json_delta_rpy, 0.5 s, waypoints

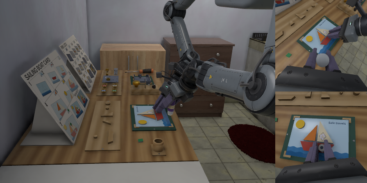R 257 -220 33, 55 16 -82, 27 -96 0, 21. L 230 -82 121, 32 -55 -78, -86 -50 0, 29. Base. Camera 423 813 508, -7 -93 -35, -100 6 2

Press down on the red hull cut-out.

{"right": {"position": {"x": -0.5, "y": -0.7, "z": -0.7}, "rotation": {"roll": -0.1, "pitch": 0.1, "yaw": 0.0}, "grip": 0.30}, "left": {"position": {"x": -0.1, "y": 0.1, "z": 0.3}, "grip": 0.17}, "base": {"forward": 0.0, "left": -0.1, "turn_left": 0.0}}
